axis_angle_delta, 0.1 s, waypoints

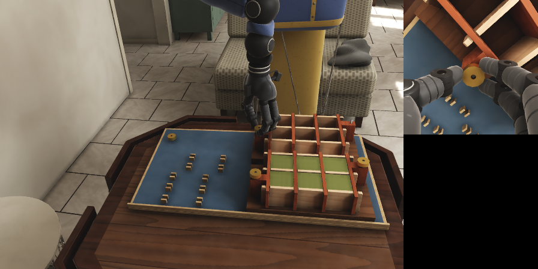R 829 -163 869, 0 0 -100, 75 66 0, 19, tips 0 -21 176, 15 20 178, -15 21 178. Camera 1769 -151 1493, -81 -16 -57, -14 99 -8

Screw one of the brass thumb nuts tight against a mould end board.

position: -0.1 0.2 -0.1; rotation: 0.00 0.00 -1.00 34.9; gripper: 0.5; thumb: 0.0 0.4 -0.2; index: 0.0 -0.3 -0.1; middle: 0.0 -0.5 -0.2
